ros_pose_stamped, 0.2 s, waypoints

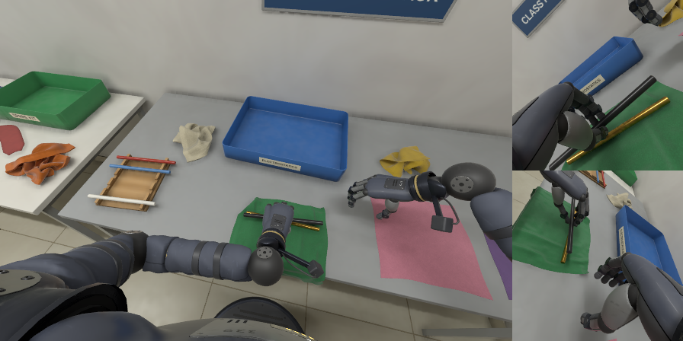R 442 -241 122, 0 0 -100, 38 92 0, 60, tips 15 9 124, 21 84 125, 4 84 125, -13 84 121, -28 87 109. L 404 -25 58, 41 -5 -91, -90 11 -42, 8, tips 15 -35 124, 21 -59 125, 4 -57 125, -13 -54 122, -28 -54 110. Base. Head 10 52. Camera 124 13 642, 60 11 -79, 17 -98 0
right_pose: {position: {x: 0.4421, y: -0.2414, z: 0.1223}, orientation: {x: -0.195, y: -0.981, z: 0.001, w: 0.001}}
right_gripper: {position: 0.0596}
right_thumb: {thumb_x: 0.0150, thumb_y: 0.0094, thumb_z: 0.1243}
right_index: {index_x: 0.0208, index_y: 0.0840, index_z: 0.1254}
right_middle: {middle_x: 0.0037, middle_y: 0.0840, middle_z: 0.1254}
right_ring: {ring_x: -0.0127, ring_y: 0.0844, ring_z: 0.1215}
right_little: {little_x: -0.0277, little_y: 0.0870, little_z: 0.1090}
left_pose: {position: {x: 0.4036, y: -0.0245, z: 0.0584}, orientation: {x: -0.647, y: 0.732, z: -0.161, w: 0.140}}
left_gripper: {position: 0.0078}
left_thumb: {thumb_x: 0.0150, thumb_y: -0.0347, thumb_z: 0.1242}
left_index: {index_x: 0.0211, index_y: -0.0586, index_z: 0.1253}
left_middle: {middle_x: 0.0042, middle_y: -0.0566, middle_z: 0.1251}
left_ring: {ring_x: -0.0130, ring_y: -0.0536, ring_z: 0.1217}
left_little: {little_x: -0.0279, little_y: -0.0544, little_z: 0.1095}
base: {forward: 0.0000, left: 0.0000, turn_left: 0.000}
head: {pan: 0.175, tilt: 0.909}

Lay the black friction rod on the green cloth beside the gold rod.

right_pose: {position: {x: 0.4421, y: -0.2413, z: 0.1222}, orientation: {x: -0.195, y: -0.981, z: 0.001, w: 0.001}}
right_gripper: {position: 0.0598}
right_thumb: {thumb_x: 0.0150, thumb_y: 0.0095, thumb_z: 0.1243}
right_index: {index_x: 0.0208, index_y: 0.0841, index_z: 0.1254}
right_middle: {middle_x: 0.0037, middle_y: 0.0841, middle_z: 0.1254}
right_ring: {ring_x: -0.0127, ring_y: 0.0845, ring_z: 0.1215}
right_little: {little_x: -0.0276, little_y: 0.0872, little_z: 0.1087}
left_pose: {position: {x: 0.4039, y: -0.0244, z: 0.0570}, orientation: {x: -0.644, y: 0.734, z: -0.160, w: 0.143}}
left_gripper: {position: 0.0000}
left_thumb: {thumb_x: 0.0146, thumb_y: -0.0517, thumb_z: 0.1182}
left_index: {index_x: 0.0201, index_y: -0.0492, index_z: 0.1225}
left_middle: {middle_x: 0.0038, middle_y: -0.0525, middle_z: 0.1234}
left_ring: {ring_x: -0.0125, ring_y: -0.0510, ring_z: 0.1206}
left_little: {little_x: -0.0276, little_y: -0.0542, little_z: 0.1094}
base: {forward: 0.0001, left: 0.0000, turn_left: 0.000}
head: {pan: 0.177, tilt: 0.909}
